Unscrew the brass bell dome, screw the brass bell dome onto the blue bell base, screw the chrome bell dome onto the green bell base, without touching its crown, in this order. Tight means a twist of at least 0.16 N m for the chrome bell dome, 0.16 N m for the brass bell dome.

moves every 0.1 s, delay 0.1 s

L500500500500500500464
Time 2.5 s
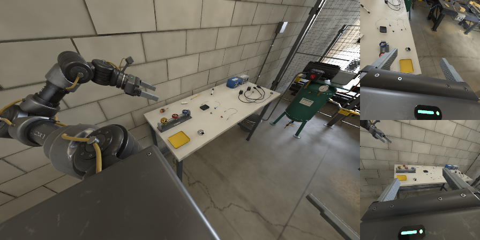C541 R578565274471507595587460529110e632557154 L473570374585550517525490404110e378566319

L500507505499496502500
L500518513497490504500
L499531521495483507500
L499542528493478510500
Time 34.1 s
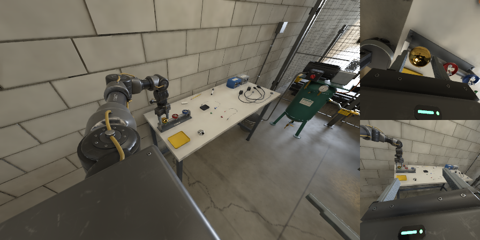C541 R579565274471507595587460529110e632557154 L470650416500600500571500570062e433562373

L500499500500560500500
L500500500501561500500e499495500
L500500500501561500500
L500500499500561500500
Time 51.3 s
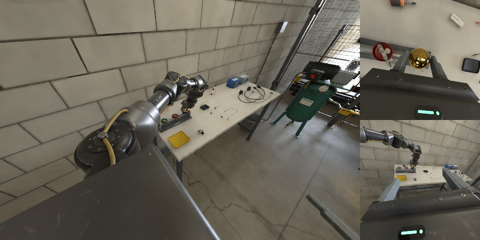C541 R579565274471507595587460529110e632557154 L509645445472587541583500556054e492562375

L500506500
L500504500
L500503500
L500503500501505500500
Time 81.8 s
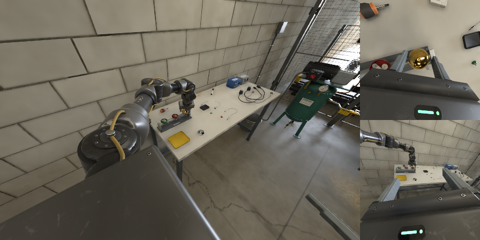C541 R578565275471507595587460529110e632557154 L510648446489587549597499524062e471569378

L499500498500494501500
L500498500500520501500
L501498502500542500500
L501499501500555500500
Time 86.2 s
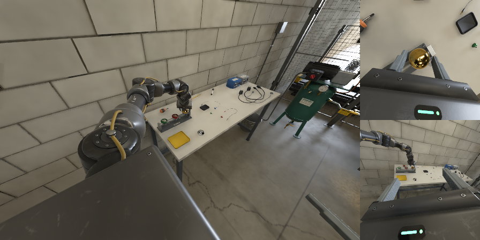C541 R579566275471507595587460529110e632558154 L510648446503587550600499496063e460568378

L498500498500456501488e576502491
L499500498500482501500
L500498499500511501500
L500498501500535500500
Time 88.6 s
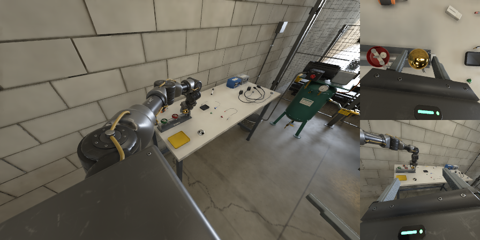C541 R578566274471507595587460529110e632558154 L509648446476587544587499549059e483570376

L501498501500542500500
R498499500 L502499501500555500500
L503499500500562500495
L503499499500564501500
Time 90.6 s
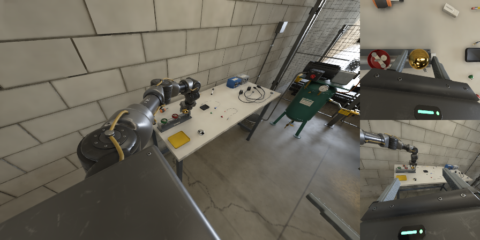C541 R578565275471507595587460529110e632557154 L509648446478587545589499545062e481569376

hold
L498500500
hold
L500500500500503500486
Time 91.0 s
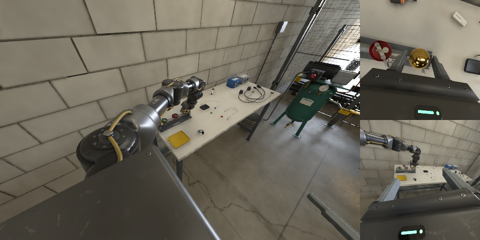C541 R578564275471507595587460529110e632557154 L509647445471586541582500557062e490569375

L502500501500512500500
L501499501500521500500
L500500500500526500500
L501499501500528499500
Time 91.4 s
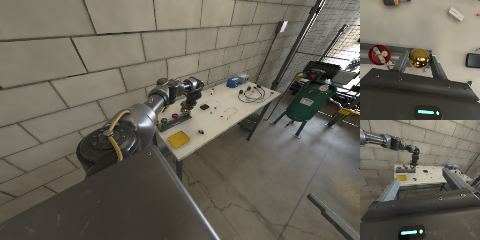C541 R578565275471507595587460529110e632557154 L509647446477586545590501544054e481568377

L501499500500528500500
L501500500500528500492
L501500500500527500500
L501500500500527500500
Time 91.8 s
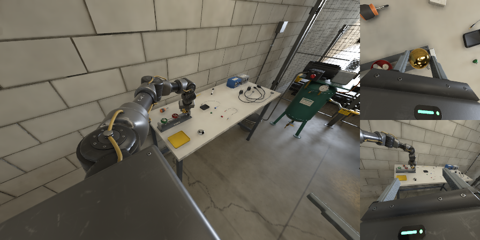C541 R578565275471507595587460529110e632557154 L510647446496586550600500507053e465566378

L501500500500528500500
L501500500500528500500e477494498
L501500500500527500500
L501500499500527500500
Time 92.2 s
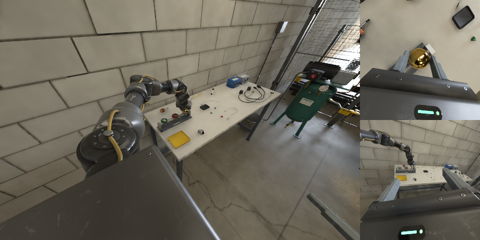C541 R578565275471507595587460529110e633557154 L510648446516586548595500469053e454565378

L501500499500528500500
L501500499500528500500
L501500499500527500500
L501500499500527501500
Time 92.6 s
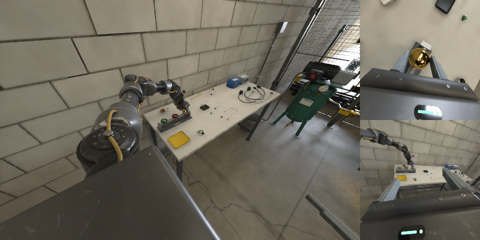C541 R579565275471507595587460529110e633558154 L511648445532586539577500436053e448564377

L501500499500527501500
L501500498500528500500
L501500498500528500500
L501500498500525500500
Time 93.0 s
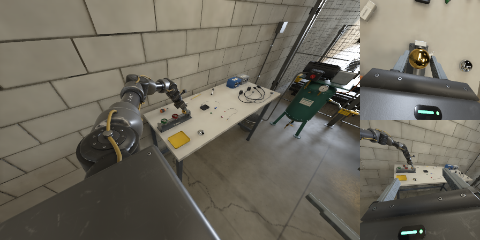C541 R579565275471507595587460529110e632558154 L511648445544586524547500412053e451565377

L501500499500515501500
hold
hold
hold
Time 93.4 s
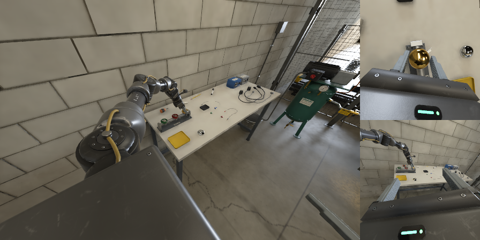C541 R578565275471507595587460529110e632558154 L511648444548587512525500403053e457565378

L500500500500497500510
L500500500500484500509
L499500501500467500500
L497499503501451500500
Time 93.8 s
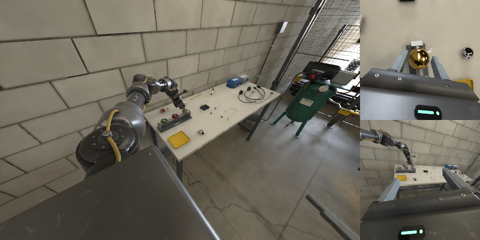C541 R578565275471507595587460529110e632558154 L512648444547587516533500406063e455565378

L497499503501442500500e492499499
L498499502501437500500
L498499502500436500500
L498500501500437500500
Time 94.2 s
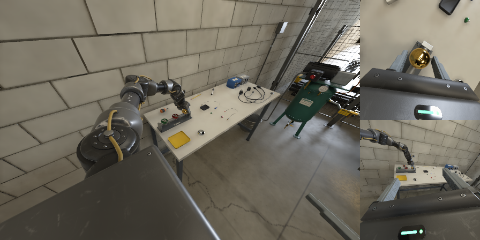C541 R579565275471507595587460529110e633558154 L511648446523587544589500454062e452565377

L497500501500438500500
L497500499500445501500
L497500497500455502500
R500500499 L498500497500472501500
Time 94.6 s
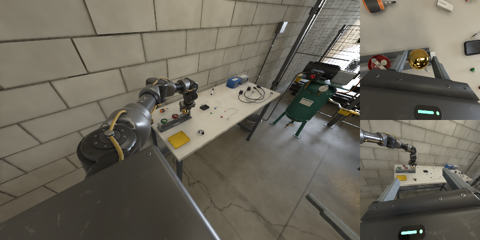C541 R578565275471507595587460529110e632558154 L509648446484587547594499535062e476568377

L499499497500487501500
L498499499
hold
hold
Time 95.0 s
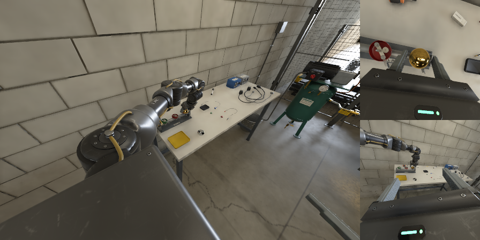C541 R578565274471507595587460529110e632558154 L509648445471586541582500557062e489570375

L501500501500511500486e482494506
L502500501500521500500
L499500500500527500500
L499500500500527499500
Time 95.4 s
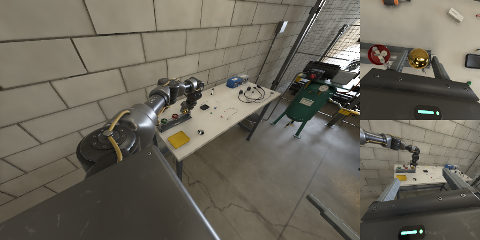C541 R578565274471507595587460529110e632557154 L509648446477586545589500545062e482568376

L500500500499528499500
L502500500499528500500
L501500499500528500500
L501500499500527500500
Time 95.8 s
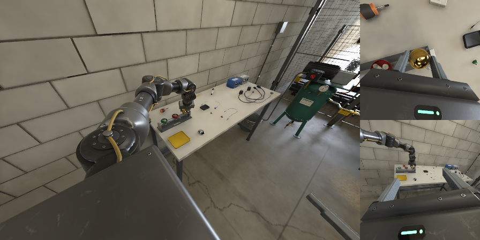C541 R579565274471507595587460529110e632557154 L510648446496587550600500509054e466566378

L501500499500528500492
L501500499500528501500
L501500499500528501500
L501500499500527500500
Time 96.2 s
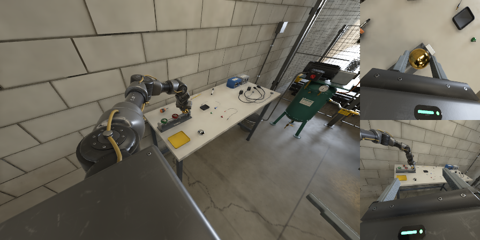C541 R579565274471507595587460529110e633557154 L511648446515586548596500470053e454565378

L501500499500527500500
L501500499500527501500
L501500498500528501500
L501500498500528501500
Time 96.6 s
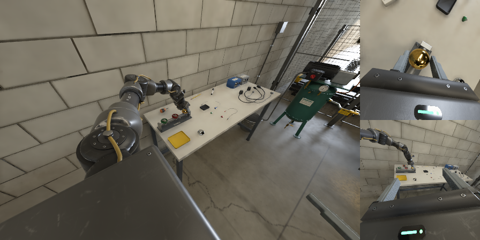C541 R579565274471507595587460529110e632557154 L511648445532586539578500437053e449564377

L501500498500528500500
L501500498500527500500
L501500499500522500500
L501500500501515501500
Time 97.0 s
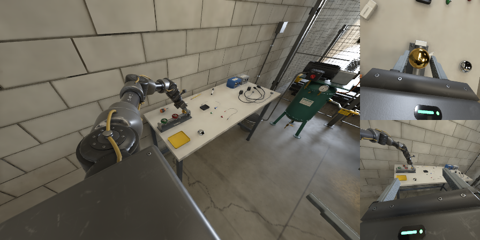C541 R579565274471507595587460529110e633557154 L511648445544586525550499413054e450564377

L501500500500497500500
L501501501500492500504
hold
hold
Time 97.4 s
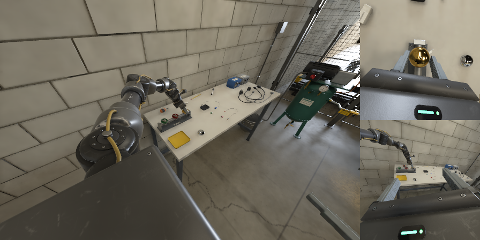C541 R579565274471507595587460529110e633557154 L511647445545587523545500411052e451564377

hold
L504502502500489500510
L505503503500478500500
L502502503500469500500
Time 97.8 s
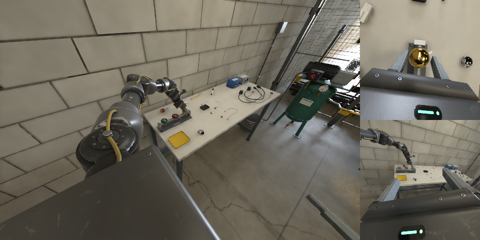C541 R579565274471507595587460529110e632557154 L511648445544587524549500413062e451564377

L498500502500466500500
L498498501500468500500
L499499501501474500484
L500500501501484500500
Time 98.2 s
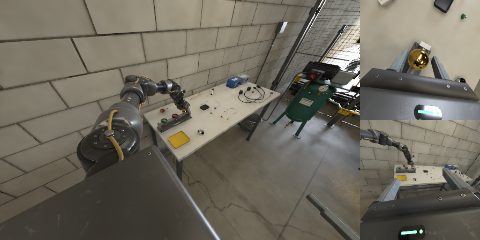C541 R578565275471507595587460529110e633557154 L511648446529587540582499442062e450565377

hold
hold
L501500499499501500500
L501500498499506500500
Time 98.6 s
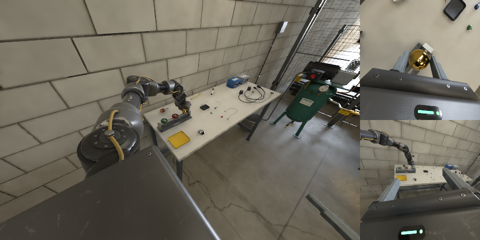C541 R578565274471507595587460530110e633557154 L511648446523586545589500454054e451566377

L501500498500512500490
L502500498500516500500
L502500499500516500500
L502500500500515500500
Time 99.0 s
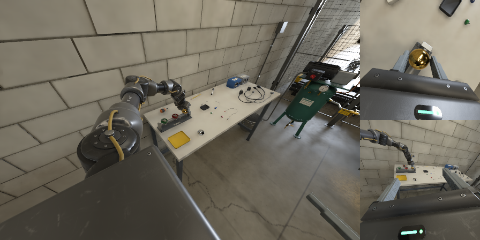C541 R579565274471507595587460529110e633557154 L511648446528586542583500444054e450565377

L502501500500514500500
L502501499500512500500
L502500499500510500500
L501500499500507500500
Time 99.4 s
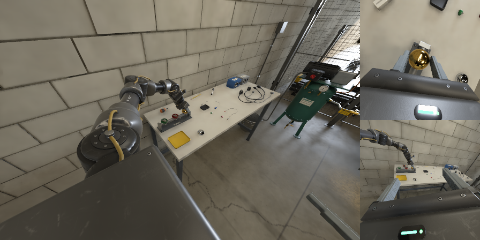C541 R579565274471507595587460529110e632557154 L511648446535586536572500431054e449565377

hold
hold
hold
L501501499500501500520
hold
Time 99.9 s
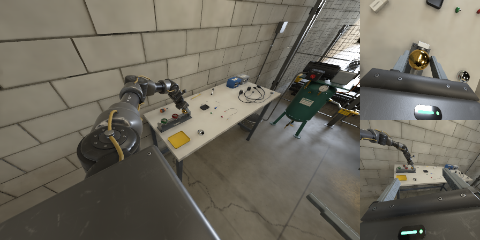C541 R579565274471507595587460529110e632557154 L511648446537586535569500427054e449565377

hold
hold
L499494500499496500500
L499483499500487500500
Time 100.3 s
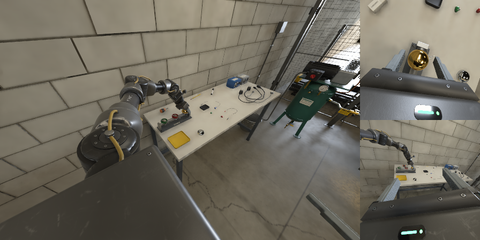C541 R578565274471507595587460529110e632557154 L512648445537586534568500427074e449565377

L505477491500483500500
L513478477500485500500
L520484465500490500500e497492500
L524491460500495500500e500492501
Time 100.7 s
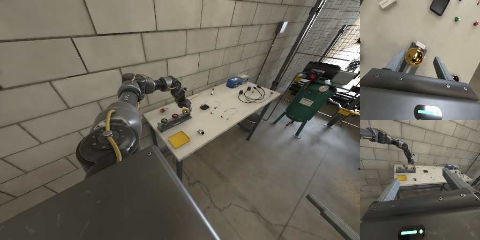C541 R578565274471507595587460529110e633557154 L514641441530586540580500441074e447562377

L524498459500497500500
L525503458500498500500
L525506459500498500500
L525508458
